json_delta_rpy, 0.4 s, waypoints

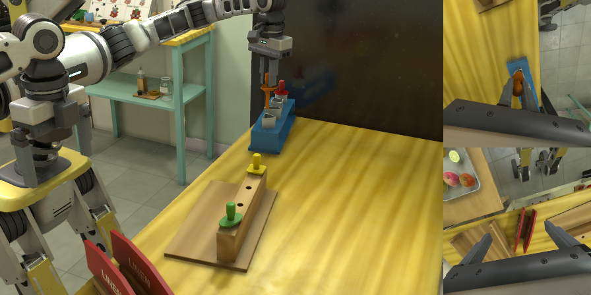R 321 -234 1111, 0 0 -100, 0 100 0, 110. L 392 422 1069, 0 0 -100, -95 31 0, 17. Base. Camera 903 -721 1497, -44 78 -45, 87 50 0

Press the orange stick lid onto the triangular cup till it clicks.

{"right": {"position": {"x": 0.1, "y": -0.1, "z": -0.4}}, "left": {"position": {"x": -6.9, "y": 21.9, "z": -19.5}, "rotation": {"roll": 0.2, "pitch": 0.1, "yaw": -0.4}, "grip": 0.08}, "base": {"forward": -0.1, "left": 0.0, "turn_left": 0.0}}
